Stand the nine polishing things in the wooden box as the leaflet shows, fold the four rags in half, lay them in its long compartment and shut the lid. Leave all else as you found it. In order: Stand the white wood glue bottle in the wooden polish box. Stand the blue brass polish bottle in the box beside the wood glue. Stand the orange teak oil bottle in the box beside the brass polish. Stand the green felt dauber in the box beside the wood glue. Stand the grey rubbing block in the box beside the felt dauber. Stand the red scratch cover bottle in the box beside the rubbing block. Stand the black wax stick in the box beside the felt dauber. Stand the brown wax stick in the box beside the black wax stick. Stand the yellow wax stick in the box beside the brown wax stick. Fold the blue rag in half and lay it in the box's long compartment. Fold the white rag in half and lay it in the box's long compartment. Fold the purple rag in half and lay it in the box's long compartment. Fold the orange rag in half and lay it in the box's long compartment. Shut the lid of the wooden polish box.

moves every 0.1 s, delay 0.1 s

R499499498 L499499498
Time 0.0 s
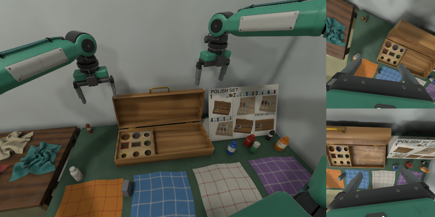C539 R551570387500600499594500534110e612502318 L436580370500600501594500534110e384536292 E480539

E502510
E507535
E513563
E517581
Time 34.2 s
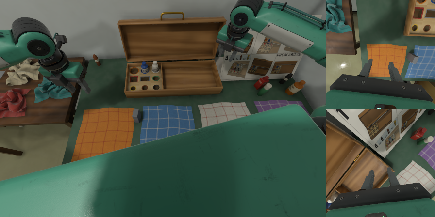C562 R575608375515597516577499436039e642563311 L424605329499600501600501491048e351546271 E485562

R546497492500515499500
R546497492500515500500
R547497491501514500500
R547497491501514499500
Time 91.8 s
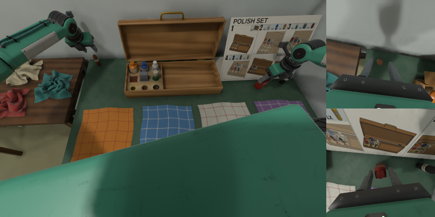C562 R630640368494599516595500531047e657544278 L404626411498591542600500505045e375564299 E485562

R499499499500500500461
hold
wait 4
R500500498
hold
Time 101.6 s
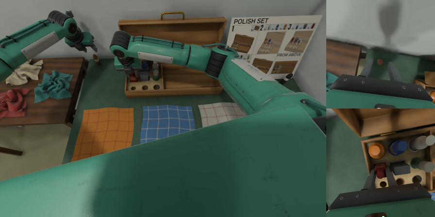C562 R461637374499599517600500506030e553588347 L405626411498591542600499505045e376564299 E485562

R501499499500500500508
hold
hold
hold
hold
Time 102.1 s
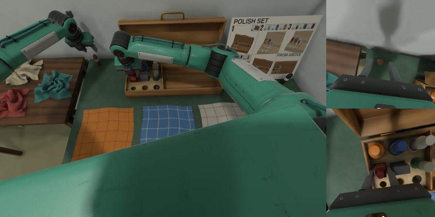C562 R461637374500599517600499506038e553588347 L405626411498591542600499505045e376564299 E485562

R501494500
R501487500
R501480499
R501473498
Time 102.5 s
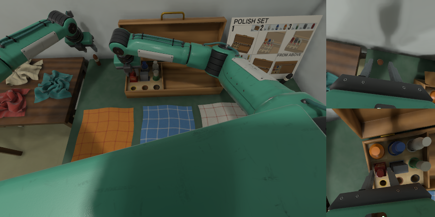C562 R462633374499599517600499506038e553586348 L405626411498591542600499505045e376564299 E485562

R504465499
R510462499
R523466497
R536477496e531490504
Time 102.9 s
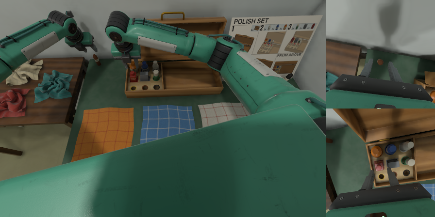C562 R467618373500599517600499506038e558581350 L405626411499591542600499505045e376564299 E485562

R543486497500501500500
R546494497500503500500
R547499495500505500500
R546498496500507500500e543493495
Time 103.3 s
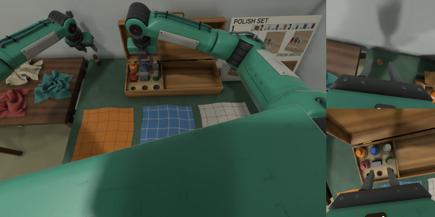C562 R486614372500598518600500502038e576580349 L404626411498591542600499505045e376564299 E485562

R546498496500508499500e543485495
R547498496500509499500e542490491
R547498495500510499500e540496488
R547498495501511499500e538497486
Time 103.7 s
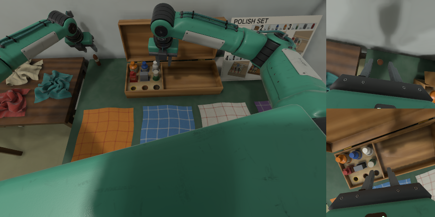C562 R506614371503598518599499488038e595576345 L404626411498591542600499505045e375564299 E485562

R546498496501512499500
R546498496500512499500
R547498496500512499500
R546498495501513500500
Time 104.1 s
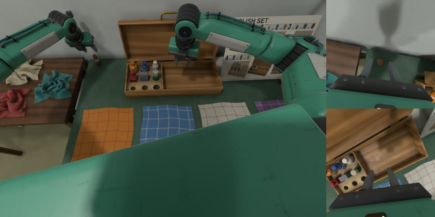C562 R527613369507598518595498470038e612574337 L404626411498591542600499505045e375564299 E485562

R546498495501514500500
R546498496501514499500
R546498496501514499500e531488476
R546498495500514499500e531486474
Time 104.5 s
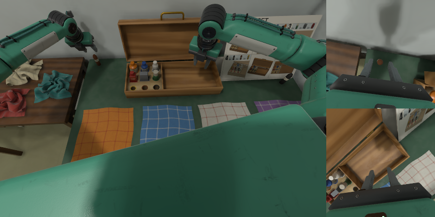C562 R548612368511598518587499450038e628570326 L404626411498591542600500505045e375564299 E485562

R546497495500514499500
R547498495501514499500
R546498495501514499500
R546497495501514499500
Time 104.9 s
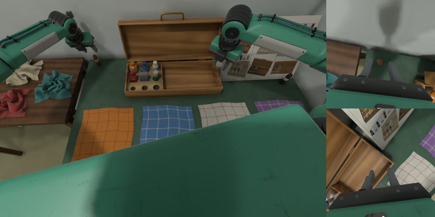C562 R568612366516597515574499433038e641564312 L404626411498591542600500505045e375564299 E485562

R546498495501514499500
R546497496501514499500
R545497497501513499500
R545498498501513499500
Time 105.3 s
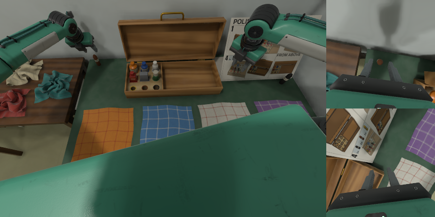C562 R589612365520597513558499419038e650556298 L404626411498591542600500505045e375564299 E485562

R546499499501513500500
R546498501501512500500
R545498503501511499500
R545498504500511499500
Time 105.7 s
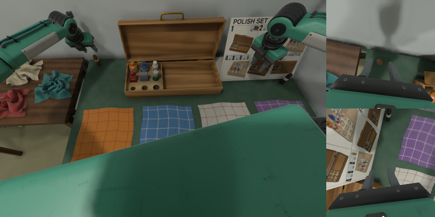C562 R609612366523597510542500409038e655549287 L404626411498591542600500505045e375564299 E485562

R545498505500510499500
R545498506501510499500
R545499506501509499500
R545499506501507500500
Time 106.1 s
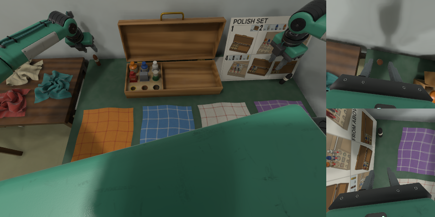C562 R630612369525597507527500404038e656545281 L404626411498591542600500505045e375564299 E485562

R544499506501505500500
R545499506501503499500
R544500507e501503499
R543503507
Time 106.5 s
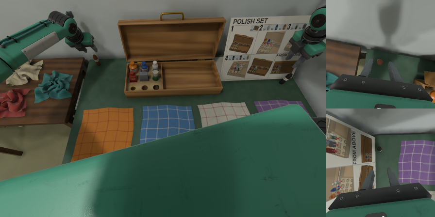C562 R648612372525597506522500403038e657543279 L404626411498591542600500505045e375564299 E485562

R538511506
R532519504
R520524503
R509524501
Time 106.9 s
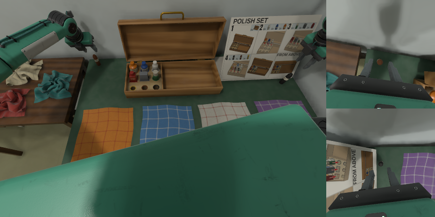C562 R664620375525597506523500403038e656545280 L404626411498591542600500505045e375564299 E485562

R503518499
R500512498
R499505499
R499500499500501500500
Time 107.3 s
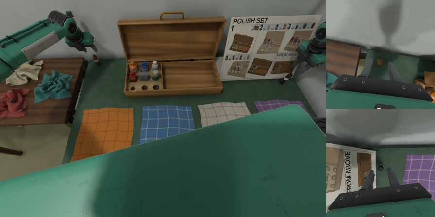C562 R665626375525597506523500403038e656546282 L404626411498591542600500505045e375564299 E485562

R499499499
hold
hold
hold
R498498498
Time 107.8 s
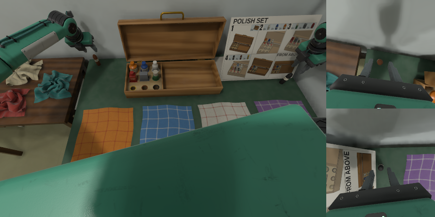C562 R665626375525597506522500402038e656546282 L404626411498591542600500505045e375564299 E485562

hold
R498498499
hold
hold
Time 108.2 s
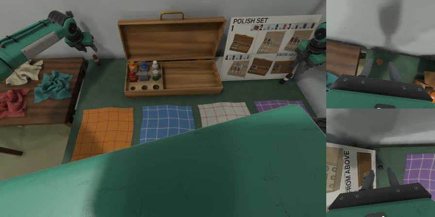C562 R664626375525597506522500402038e656546282 L404626411498591542600500505045e375564299 E485562

hold
R500501499
R500503499
R499506499
R500509499
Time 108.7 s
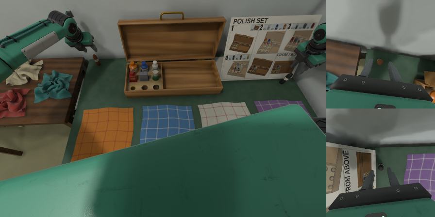C562 R664628375525597506522500402038e656547283 L404626411498591542600500505045e375564299 E485562

R500512499
R500515499500499500497
R500516499
R500515500
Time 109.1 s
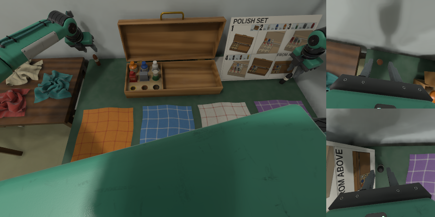C562 R665634375525597506523500403035e655548284 L404626411498591542600500505045e375564299 E485562

R500513500
R500510499
R500506499
R500504499
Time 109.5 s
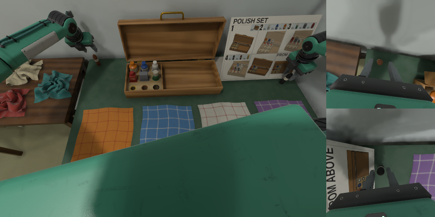C562 R665640375525597506523500403035e655550286 L404626411498591542600500505045e375564299 E485562

hold
hold
R499498499501500500465
hold
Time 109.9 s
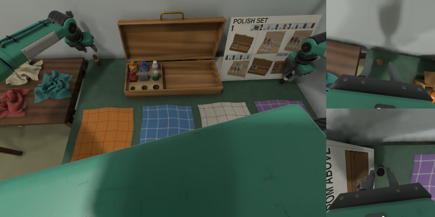C562 R665641376525597506523500403032e655550286 L404626411498591542600500505045e375564299 E485562

hold
hold
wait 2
R499494499
R499487498
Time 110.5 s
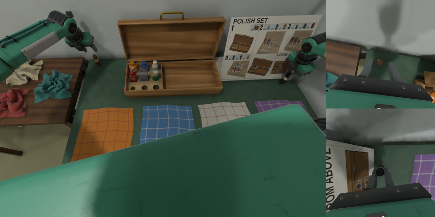C562 R665641376525597506523500403021e655550286 L404626411498591542600500505045e375564299 E485562

R499479498
R499472498
R498463499
R495459498
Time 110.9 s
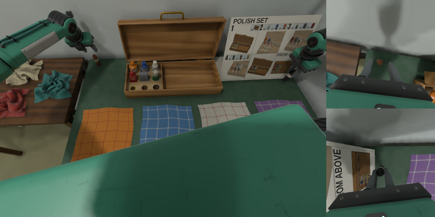C562 R665633375525597507523501403021e656547283 L404626411498591542600500505045e375564299 E485562

R486460495
R475464493
R465474490
R458485488
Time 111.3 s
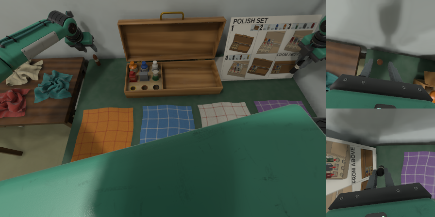C562 R657615374525596507523501403021e657543278 L404626411498591542600500505045e375564299 E485562

R455493487499497500500
R455496488499493500500
R455498488500491500500
R454497488500490500500
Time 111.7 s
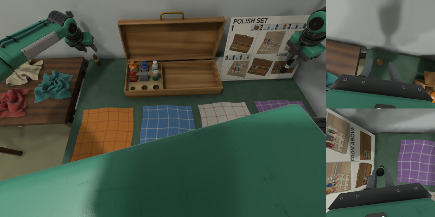C562 R638612368525596508529500404021e657542278 L404626411498591542600500505045e375564299 E485562

R454497488500488501500
R454498490500487501500
R453498491500486500500
R452498493500485500500
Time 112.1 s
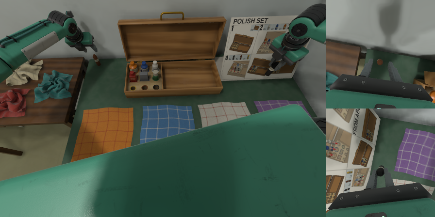C562 R617611364523596513547500412021e656544281 L404626411498591542600500505045e375564300 E485562

R453499494499484500500
R452500495499483500500
R453500497500483500500
R453499498500483500500e490518528
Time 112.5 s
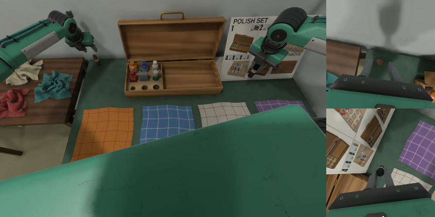C562 R599611362520597517565500424021e654550288 L404626411498591542600500505045e375564299 E485562

R452500498500483500500e487515531
R452500499500483500500e484519532
R452500499500482500500e481521533
R452501498500483500500e480518533
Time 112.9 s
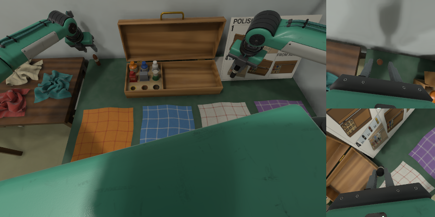C562 R576612362515597522584499446021e647560304 L404626411498591542600500505045e375564299 E485562

R451500499500483501500e476519534
R451500499500483501500
R452501498500484500500
R452500498500485500500
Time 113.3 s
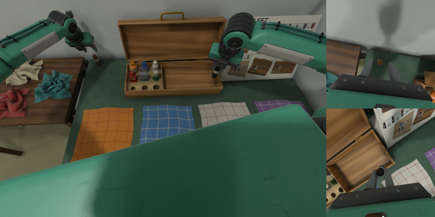C562 R554612361508597525595500470021e636568318 L404626411498591542600500505045e375564299 E485562

R452500498500486500500
R452500498500486500500
R453500498501487500500e462510529
R453500498501489500500e461510527
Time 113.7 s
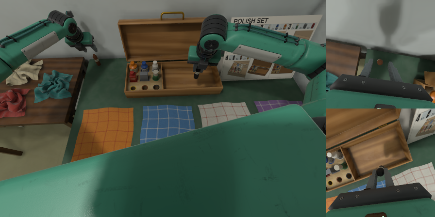C562 R536613361503597525599500489021e624573328 L404626411498591542600500505045e375564299 E485562

R452500498500491501500e458508526
R453501498500492501500
R453501498
R454501498500499500500
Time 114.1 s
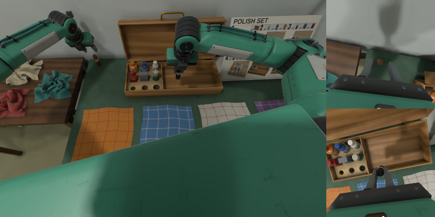C562 R515614361499597526600500504021e607577340 L404626411498591542600500505045e375564299 E485562

R456504498
R460507498
R472514498
R485520498
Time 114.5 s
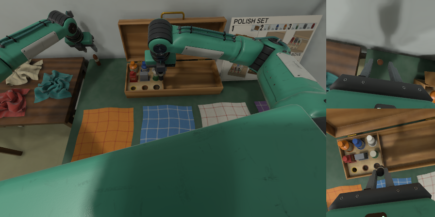C562 R494616360499597526600500505021e585582347 L405626411498591542600499505045e376564299 E485562

R495519499
R499513500
R501507499
hold
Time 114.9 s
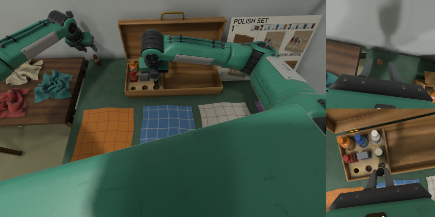C562 R491624360499597526600500505021e584585346 L404626411498591542600500505045e375564299 E485562

hold
R500498499
hold
hold
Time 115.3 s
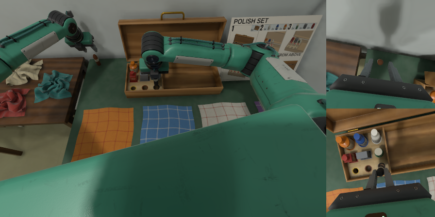C562 R491624360499597526600500505021e584585346 L404626411498591542600499505045e376564299 E485562

R501499499
R501500499
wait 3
R501500500
R501502500
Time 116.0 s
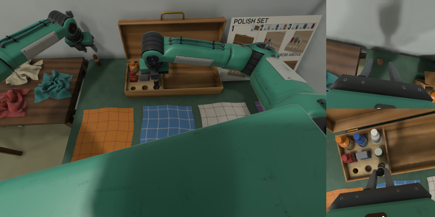C562 R492625360499597526600500505021e584585346 L404626411498591542600499505045e376564299 E485562

R501504499e500499500
R501505499
R500505499
R500505499
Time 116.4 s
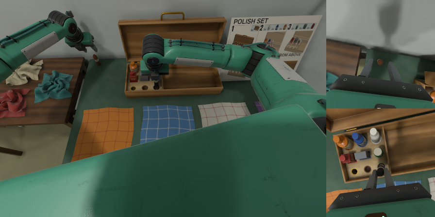C562 R492627360499597526600500505021e585586345 L404626411498591542600499505045e376564299 E485562

R501504499
R501504499
R501505499
R501505499
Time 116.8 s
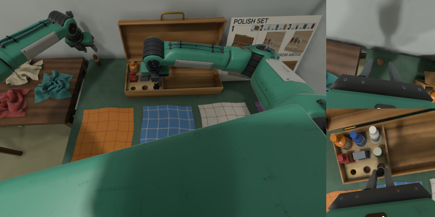C562 R492630360499597526600500505021e585587345 L404626411498591542600499505045e376564299 E485562

R500505500
R500505500
R500505499
R501504499
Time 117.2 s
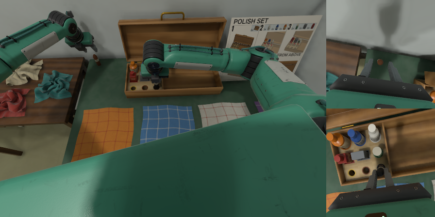C562 R492632360499597526600500505021e585588344 L404626411498591542600499505045e376564299 E485562

R501504499
R501505499
R501505499
R501505499
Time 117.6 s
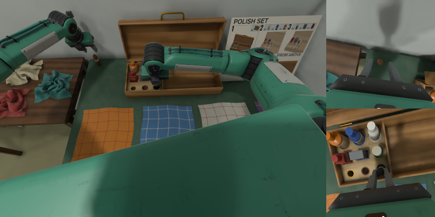C562 R492634360498597526600500505021e586589344 L404626411498591542600499505045e376564299 E485562

R501505499
R501505499
R501505499
R501505499
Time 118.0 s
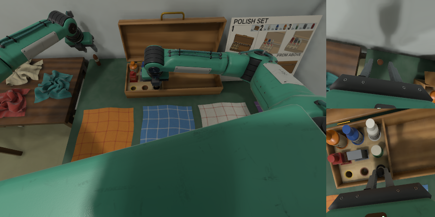C562 R492637360498597526600500505021e586590343 L404626411498591542600499505045e376564299 E485562

R501505499
R501505499
R501505499
R501499499500500500500
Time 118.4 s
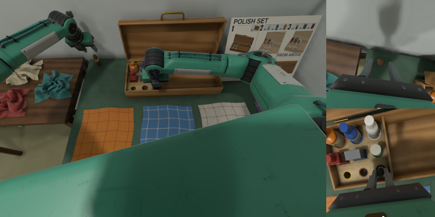C562 R492639360498596526600500505021e586591343 L404626411498591542600499505045e376564299 E485562

hold
hold
hold
hold
hold
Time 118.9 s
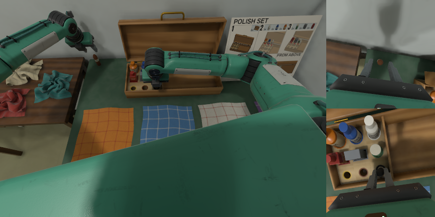C562 R492639360498597526600501505021e586591343 L404626411498591542600499505045e376564299 E485562

R500499499500500499510
hold
hold
hold
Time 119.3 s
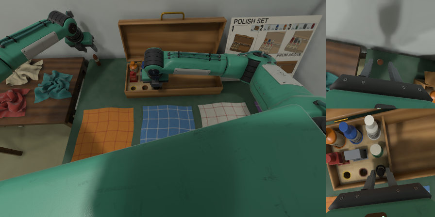C562 R492639360499597526600500505031e585591343 L404626411498591542600499505045e376564299 E485562

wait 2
R501494499
R501488499
R500481499
R500475499
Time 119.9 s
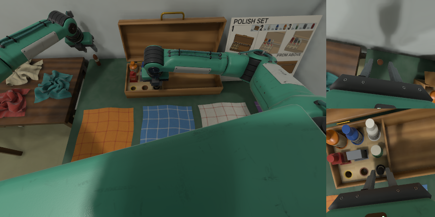C562 R492634360499597526600500505031e585589344 L404626411498591542600499505045e376564299 E485562

R502468498
R506463496
R514464493499500500500e510483504
R524469489498500500500e521478502
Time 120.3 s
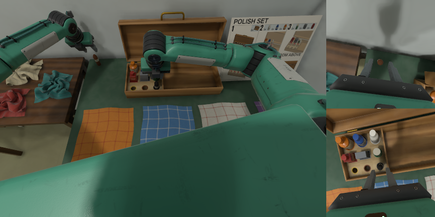C562 R495619359499597526600500505031e587583346 L405626411498591542600499505045e376564299 E485562

R533479485497500500500e530482496
R538490483496500500504e535491489
R540495482495500500500e538495485
R540498481494500499503e538495483
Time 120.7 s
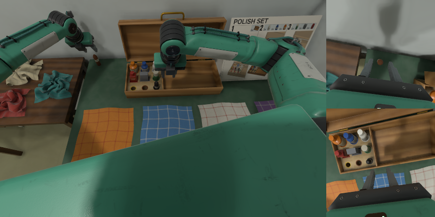C562 R511613352498598520600500505035e602577342 L404626411498591542600499505045e375564299 E485562

R540499481494500499500
R540499481494500500500
R540499481494500500500
R540499481494500499505
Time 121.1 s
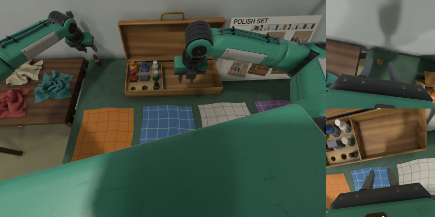C562 R528613344499599512600501505037e620574331 L404626411498591542600500505045e375564299 E485562

R540499481495501499500
R539499481495501500500
R539498482495500500500
R536498483496500499500
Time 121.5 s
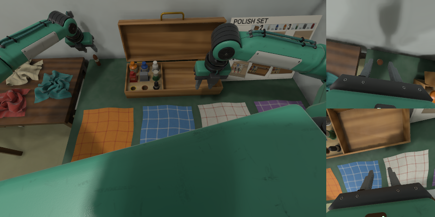C562 R546613336499600504600501505042e637568316 L404626411498591542600500505045e375564299 E485562

R531498486497500499500
R525499488498500500503
R518499491499500500500
R512499494
